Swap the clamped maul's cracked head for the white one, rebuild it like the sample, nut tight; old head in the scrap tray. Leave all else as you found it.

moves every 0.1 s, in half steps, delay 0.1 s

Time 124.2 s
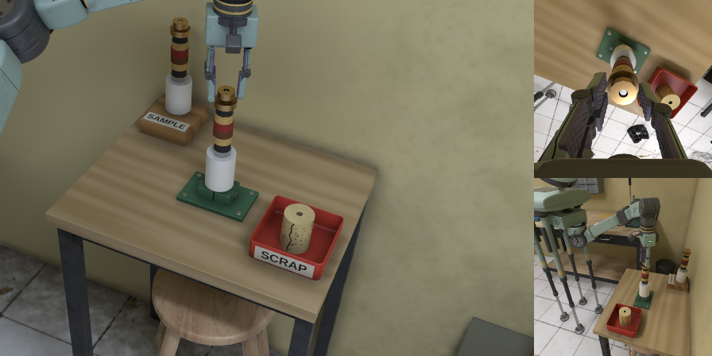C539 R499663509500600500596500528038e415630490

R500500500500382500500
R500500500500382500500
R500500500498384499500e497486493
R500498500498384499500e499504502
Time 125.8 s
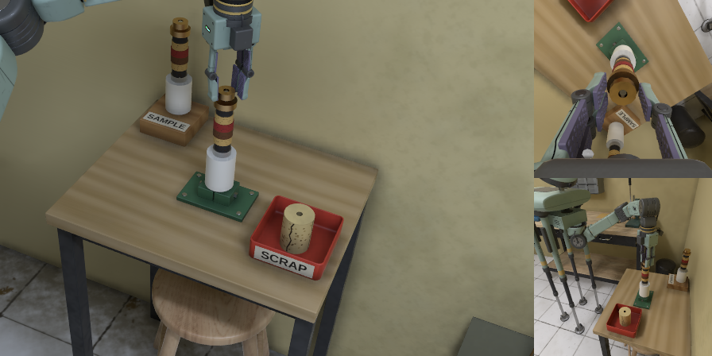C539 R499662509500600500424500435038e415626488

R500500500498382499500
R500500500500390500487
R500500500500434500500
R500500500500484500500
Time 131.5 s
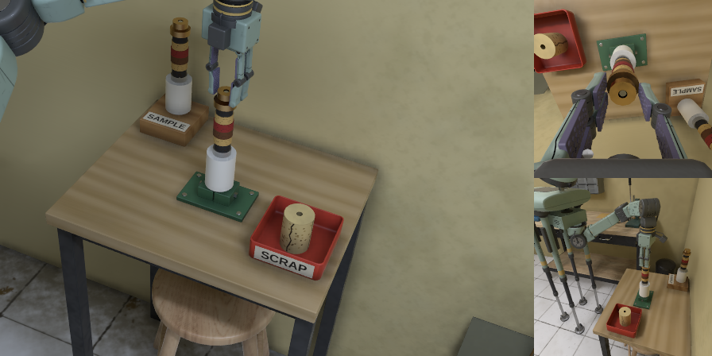C539 R499663509500600500404500530038e414626488

R500500500500382500500
R500500500500382500500e501504503
R500498500500382500500
R500502500500384500500e500502500
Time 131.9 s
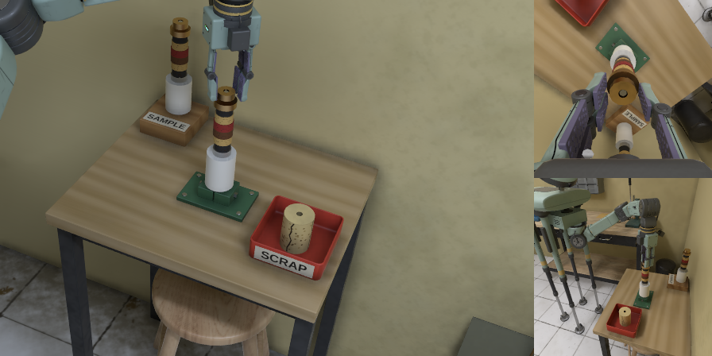C539 R499663509500600500416500445038e414626488

R500500500500380500500e500502500
R500500500500392500487
R500498500500432500500
R500500500500484500500
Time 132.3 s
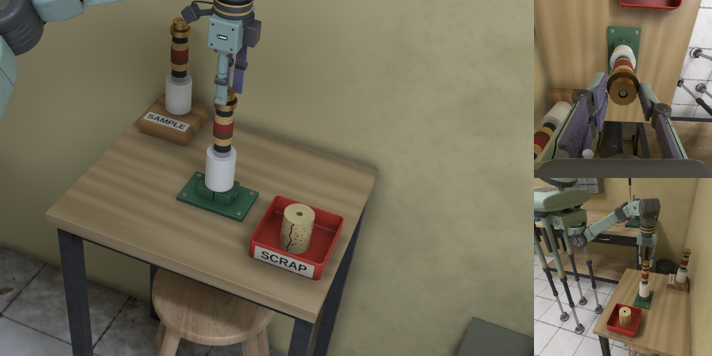C539 R499663509500600500483500401036e414625487

R500500500500546500500
R500500500500594500500
R500500500500614500500
R500500500500616500492
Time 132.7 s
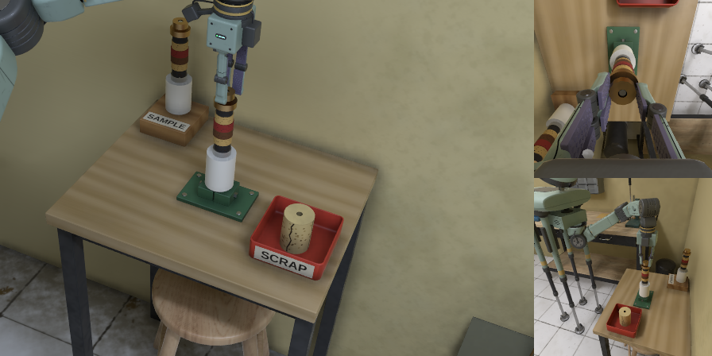C539 R499663509500600500444500417030e415628489

R500500500500620500500
R500500500500616500500e509528512
R500500500500618500500
R500500500500618500500
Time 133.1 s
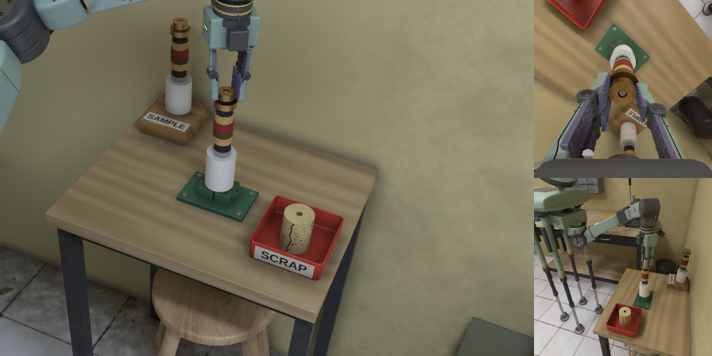C539 R499663509500600500400500491030e416633492

R500500500500616500500
R500500500500618500500
R500500500500620500500e499504502
R500500500500616500500
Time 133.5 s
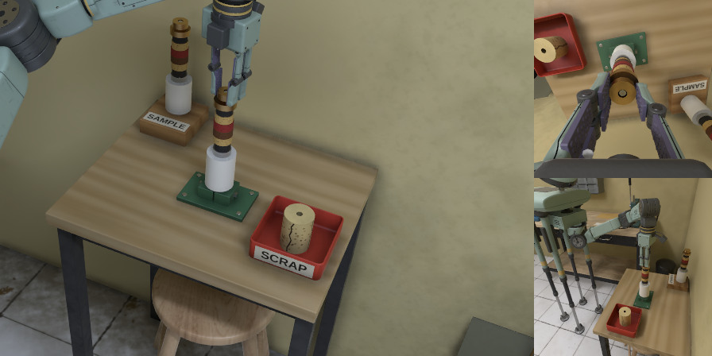C539 R499663509500600500431500572030e417636493

R500500500500616500500
R500500500502620501500e501496498
R500500500502618501500e496488495
R498500499502616501500
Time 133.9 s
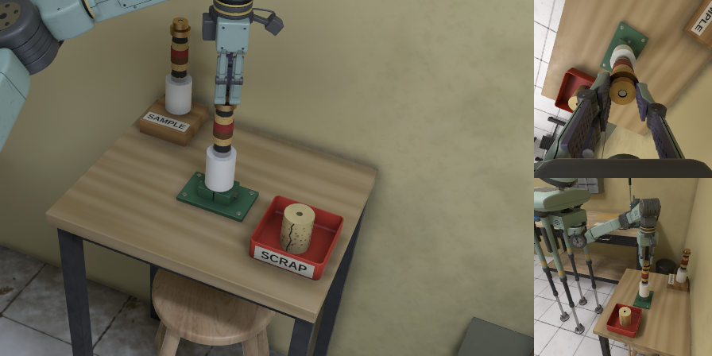C539 R499663509500600500512500599030e417636493

R498500499502616501500e502502501
R498500499502620501500e497494498
R498500499500618500500
R498502499500616500500e499504502
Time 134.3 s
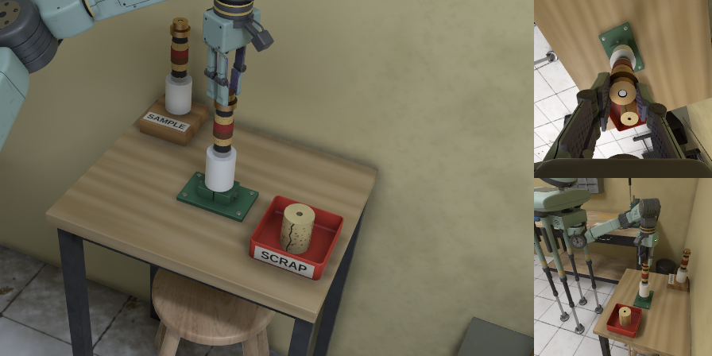C539 R499663509500600500585500553030e417637493

R498502499500616500500e497492498
R500502500500618500500
R500502500500620500500
R500502500500616500500e497496498
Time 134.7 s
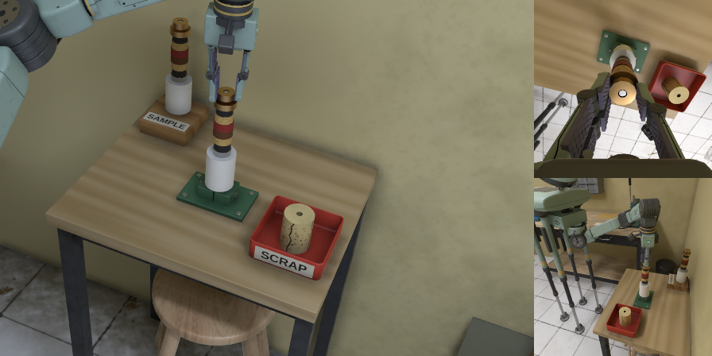C539 R499663509500600500595500468030e417637493

R499502502500618500500
R499502502500612500500
R499500502500568500500
R500500500500524500500
